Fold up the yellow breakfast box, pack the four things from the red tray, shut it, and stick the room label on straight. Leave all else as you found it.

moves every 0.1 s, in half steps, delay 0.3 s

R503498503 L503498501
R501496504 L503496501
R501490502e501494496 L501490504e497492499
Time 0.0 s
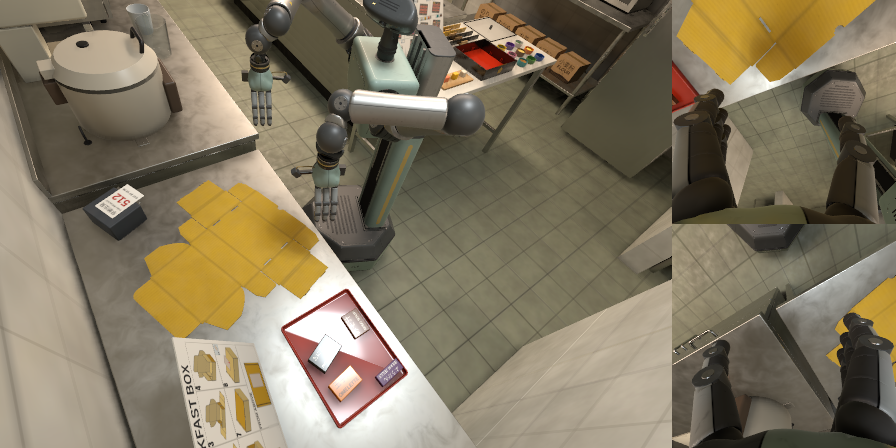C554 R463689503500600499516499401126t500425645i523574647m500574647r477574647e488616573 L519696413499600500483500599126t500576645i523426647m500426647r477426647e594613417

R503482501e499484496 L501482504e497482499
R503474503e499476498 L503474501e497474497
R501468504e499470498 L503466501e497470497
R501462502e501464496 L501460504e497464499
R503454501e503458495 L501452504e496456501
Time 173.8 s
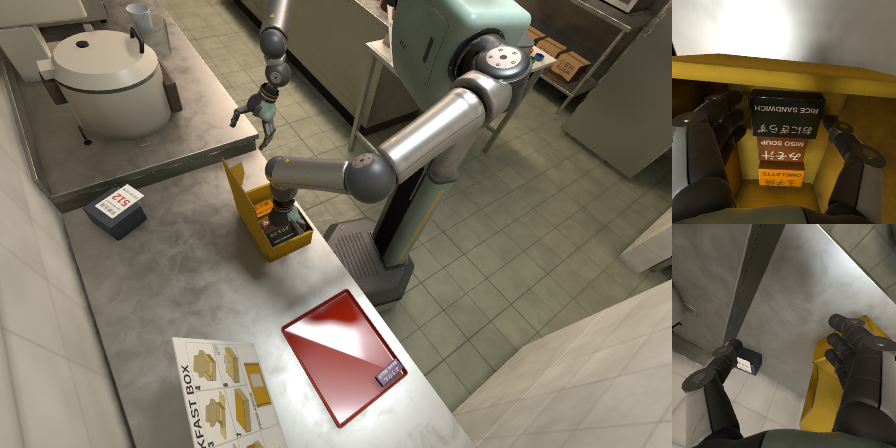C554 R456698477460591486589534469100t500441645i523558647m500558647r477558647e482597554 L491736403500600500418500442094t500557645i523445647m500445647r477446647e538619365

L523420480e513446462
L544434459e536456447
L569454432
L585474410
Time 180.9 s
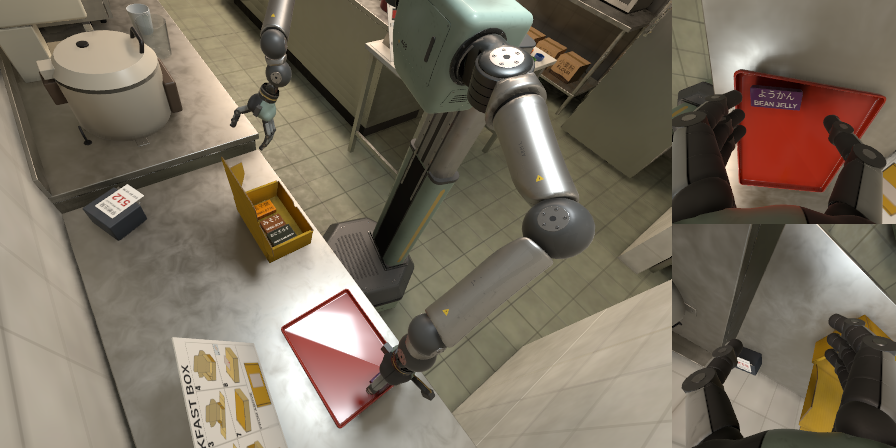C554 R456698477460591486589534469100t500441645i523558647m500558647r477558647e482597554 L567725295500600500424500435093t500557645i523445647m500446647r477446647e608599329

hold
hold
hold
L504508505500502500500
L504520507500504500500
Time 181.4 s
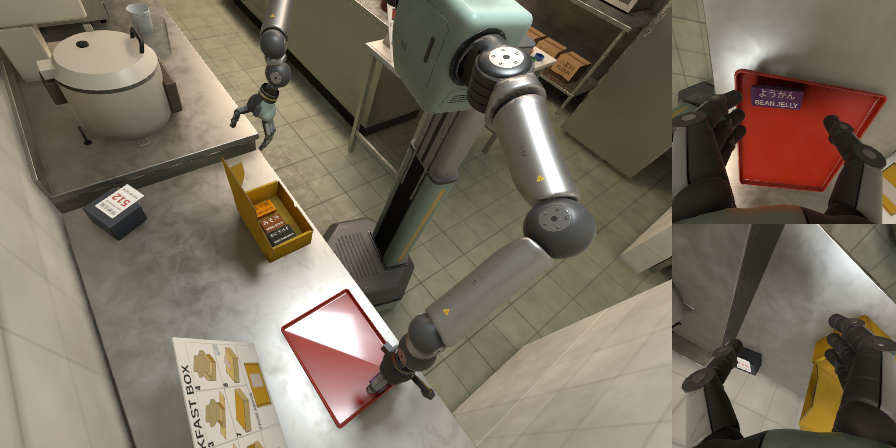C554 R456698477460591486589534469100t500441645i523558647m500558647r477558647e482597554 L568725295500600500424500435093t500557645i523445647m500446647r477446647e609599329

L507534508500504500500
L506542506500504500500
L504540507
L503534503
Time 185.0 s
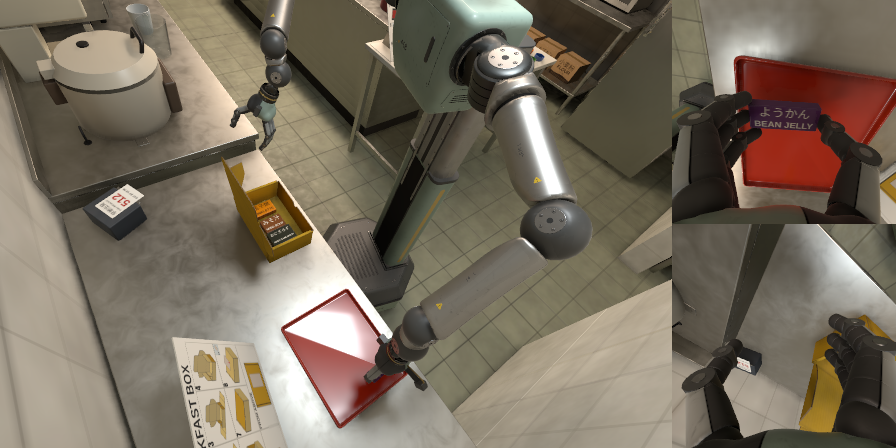C554 R456698477460591486589534469100t500441645i523558647m500558647r477558647e482597554 L564727302500600500422500438075t500547645i523456646m500454647r477466646e608599329

L429484608500504500500
L429484608
L428482611500502500500
L427482609500502500500
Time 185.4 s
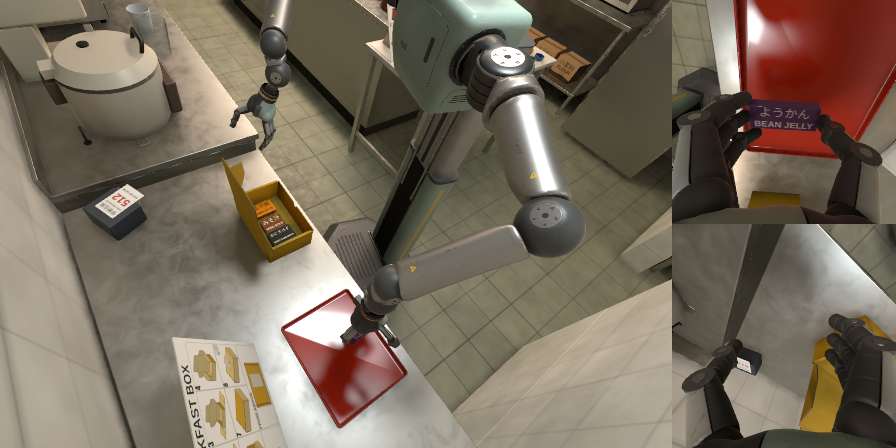C554 R456698477460591486589534469100t500441645i523558647m500558647r477558647e482598554 L548723325499600500421499439075t500547645i523456646m500454647r477466646e602598329

L425482609502504499500e407510519
L428482606e401510527
L428482606500502500500e401512533
L428484611e396516543
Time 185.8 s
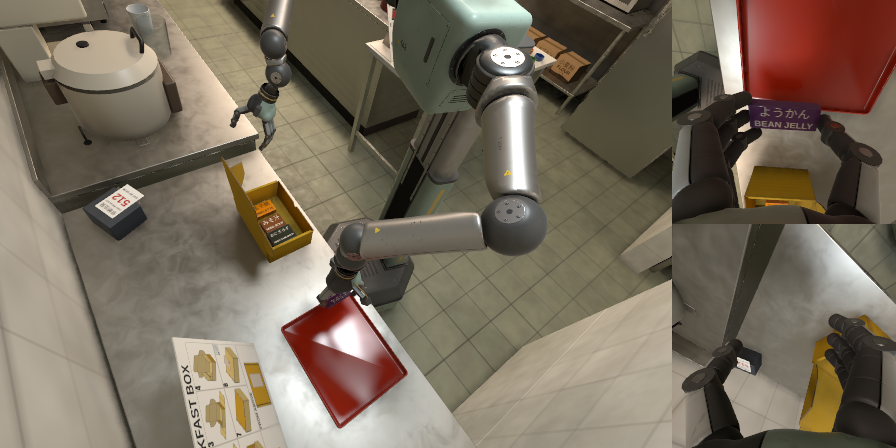C554 R456698477460591486589534469100t500441645i523558647m500558647r477558647e482597554 L532720348499600500420499441075t500547645i523456646m500454647r477466646e588601330

L429482608500502500500e400510548
L430482604
L435484594
L454488573
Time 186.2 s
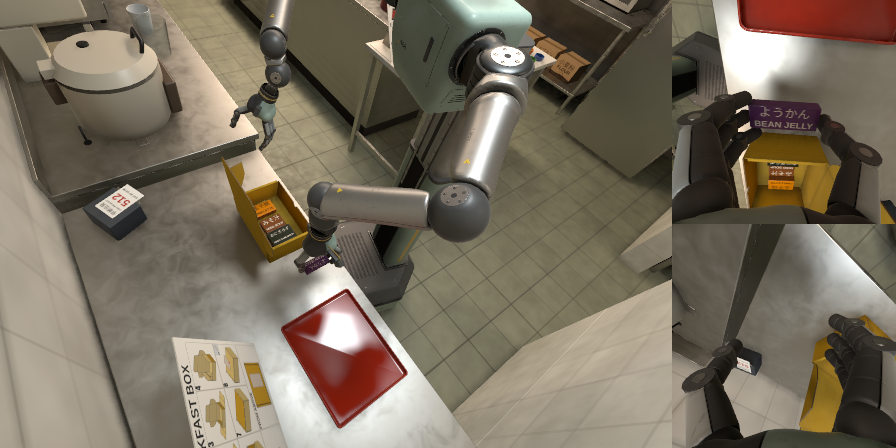C554 R456698477460591486589534469100t500441645i523558647m500558647r477558647e482597554 L516716372500600500419500442075t500547645i523456646m500454647r477466646e567603337

L471492547
L488496521
hold
L504498499
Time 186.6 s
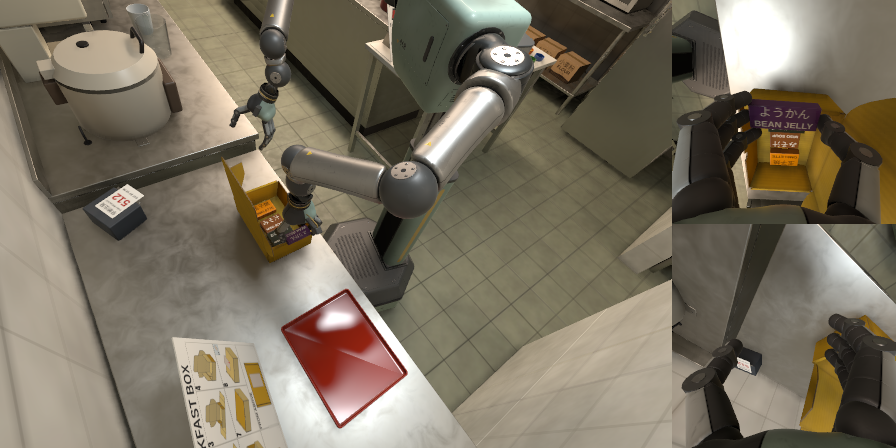C554 R456698477460591486589534469100t500441645i523558647m500558647r477558647e482597554 L503714391500600500418500443075t500547645i523456646m500454647r477466646e549605348

hold
L501498502498500501500
L501498502
hold
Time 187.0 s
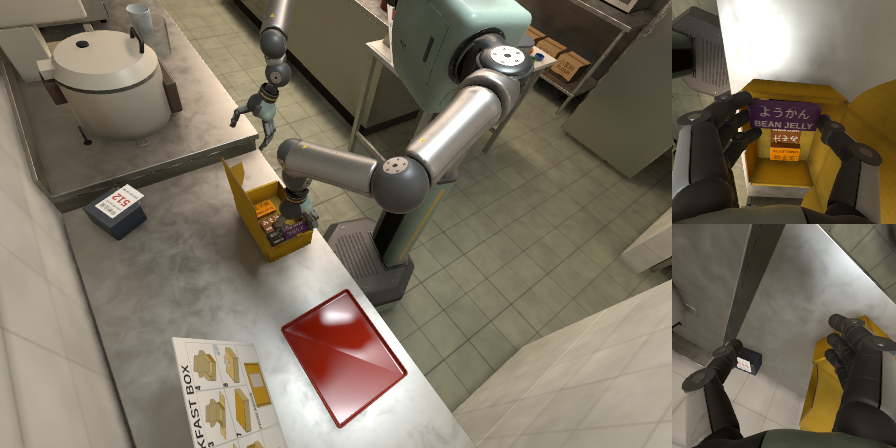C554 R456698477460591486589534469100t500441645i523558647m500558647r477558647e482597554 L500713395500600500418500443075t500547645i523456646m500454647r477466646e547606350

hold
hold
hold
L504498499
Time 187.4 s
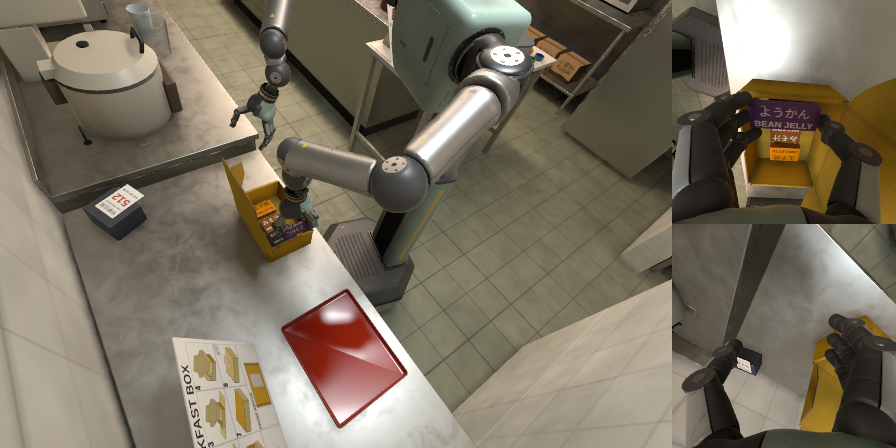C554 R456698477460591486589534469100t500441645i523558647m500558647r477558647e482597554 L500713395500600500418500443075t500547645i523456646m500454647r477466646e546606351

L503498497
hold
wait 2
L493498513
L480498529
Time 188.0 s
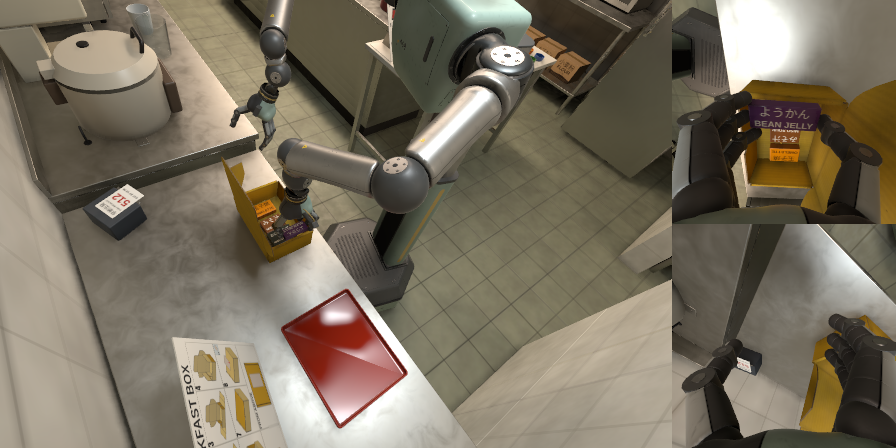C554 R456698477460591486589534469100t500441645i523558647m500558647r477558647e482597554 L500713394500600500418500443075t500547645i523456646m500454647r477466646e547606350

L462498552
L446498569
L440500577
L445508572
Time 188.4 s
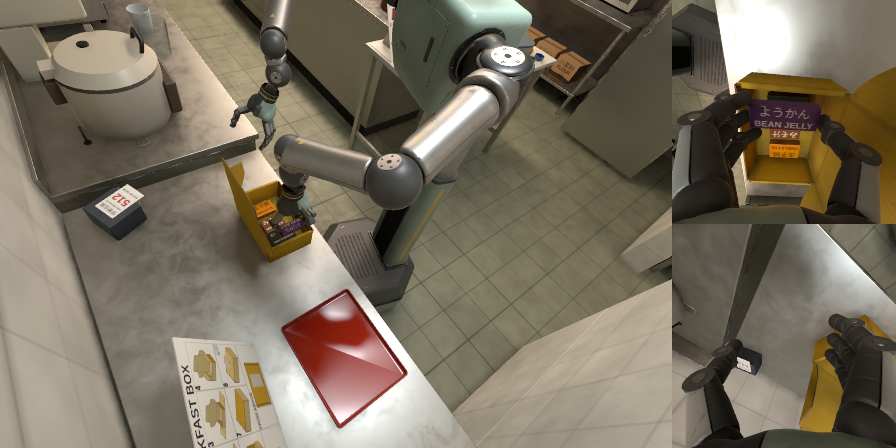C554 R456698477460591486589534469100t500441645i523558647m500558647r477558647e482597554 L497713398500600500418500442075t500547645i523456646m500454647r477466646e544606353

L462528552
L479548532
L492562513e490532537
L501564502e496532528
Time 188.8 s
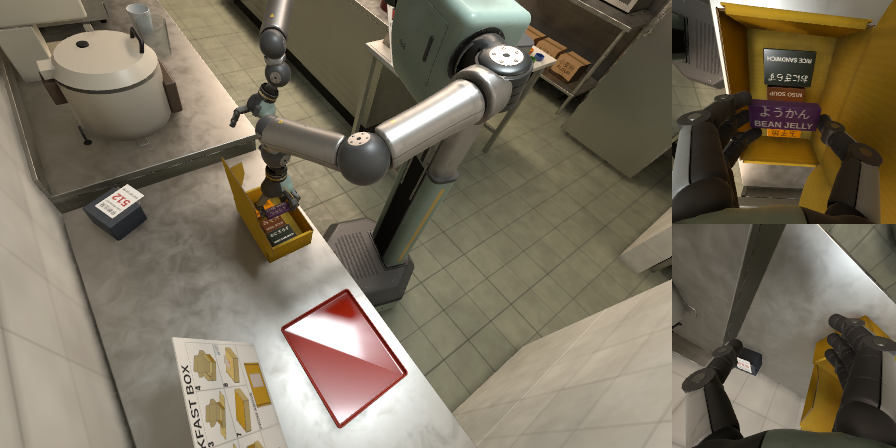C554 R456698478460591486589534469100t500441645i523558647m500558647r477558647e482597554 L485714413500600500418500442075t500547645i523456646m500454647r477466646e532609367

L501554497e500530521
L502542499e502526518
L502528499e500518515
L502516499e502510508
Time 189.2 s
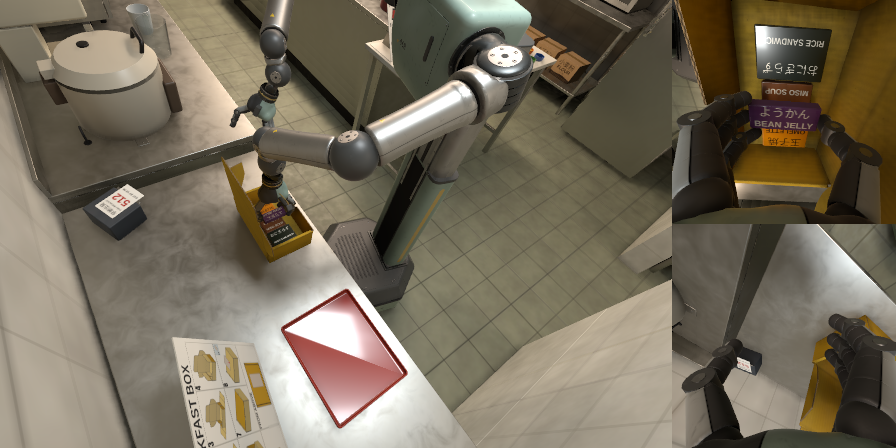C554 R456698477460591486589534469100t500441645i523558647m500558647r477558647e482597554 L482728417500600500418500443075t500547645i523456646m500454647r477466646e529616376

L504506501501500502500e499506504
L504500501
hold
hold
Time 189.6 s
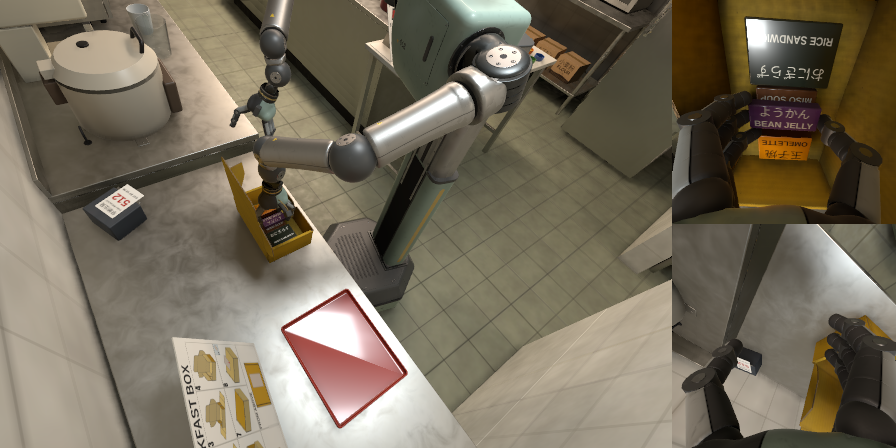C554 R456698478460591486589534469100t500441645i523558647m500558647r477558647e482597554 L482734417500600500418500443075t500547645i523456646m500454647r477466646e530620379

L502498499t500491500i500507500m500508500
Lt500497500i500502500m500503500
Lt500501500i500499500m500499500
Lr500499500
Lt500501500i500499500m500499500r500498500
Lt500501500i500499500m500499500
Lt500503500i500497500m500497500r500496500
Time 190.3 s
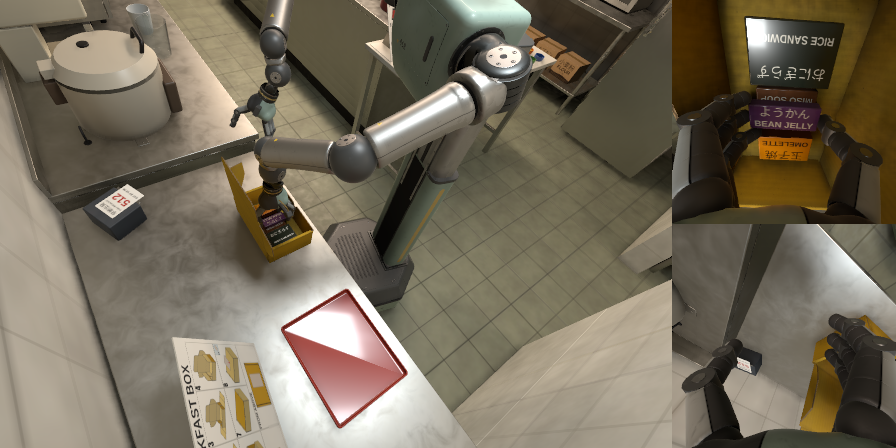C554 R456698478460591486589534469100t500441645i523558647m500558647r477558647e482597554 L482734417499600500418499443076t500548645i523455647m500454647r477466646e530620379

Lt500507500i500494500m500494500r500491500
Lt500509500i500491500m500491500r500484501
Lt500509500i500491500m500491500r500482501
Lt500505500m500495500
